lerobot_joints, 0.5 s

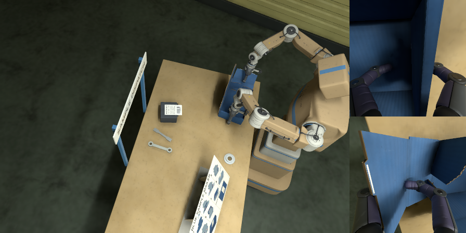R joints 100 27 -115 87 -58 14 62, 443 -197 833, 0 21 -98, 1 98 21, 1, tips 0 -17 130, 0 1 128. L joints 94 1 -113 67 -71 10 67, 445 119 806, 0 3 -100, 0 100 3, 55, tips 0 32 130, 0 -39 133. Torso joints 460. Base. Camera 556 1094 2525, 13 -43 -89, -92 -38 6
{"right_j1.pos": 100.0, "right_j2.pos": 27.4, "right_j3.pos": -115.4, "right_j4.pos": 86.6, "right_j5.pos": -57.9, "right_j6.pos": 14.5, "right_j7.pos": 61.8, "right_grip.pos": 1, "right_thumb_x.pos": 0.0, "right_thumb_y.pos": -16.9, "right_thumb_z.pos": 129.7, "right_index_x.pos": 0.0, "right_index_y.pos": 0.8, "right_index_z.pos": 127.7, "left_j1.pos": 94.4, "left_j2.pos": 1.4, "left_j3.pos": -113.3, "left_j4.pos": 67.0, "left_j5.pos": -70.6, "left_j6.pos": 10.4, "left_j7.pos": 66.9, "left_grip.pos": 44, "left_thumb_x.pos": 0.0, "left_thumb_y.pos": 32.4, "left_thumb_z.pos": 130.1, "left_index_x.pos": 0.0, "left_index_y.pos": -39.1, "left_index_z.pos": 133.3, "t1.pos": 460.0, "forward.pos": 0.0, "left.pos": 0.0, "turn_left.pos": 0.0}

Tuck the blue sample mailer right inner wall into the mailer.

{"right_j1.pos": 101.5, "right_j2.pos": 26.3, "right_j3.pos": -114.0, "right_j4.pos": 87.3, "right_j5.pos": -59.2, "right_j6.pos": 15.5, "right_j7.pos": 63.2, "right_grip.pos": 0, "right_thumb_x.pos": 0.0, "right_thumb_y.pos": -10.6, "right_thumb_z.pos": 126.8, "right_index_x.pos": 0.0, "right_index_y.pos": -4.4, "right_index_z.pos": 125.1, "left_j1.pos": 92.7, "left_j2.pos": -1.4, "left_j3.pos": -115.2, "left_j4.pos": 64.0, "left_j5.pos": -71.0, "left_j6.pos": 10.1, "left_j7.pos": 66.9, "left_grip.pos": 48, "left_thumb_x.pos": 0.0, "left_thumb_y.pos": 32.4, "left_thumb_z.pos": 131.1, "left_index_x.pos": 0.0, "left_index_y.pos": -43.0, "left_index_z.pos": 135.4, "t1.pos": 459.8, "forward.pos": 0.0, "left.pos": 0.0, "turn_left.pos": 0.0}
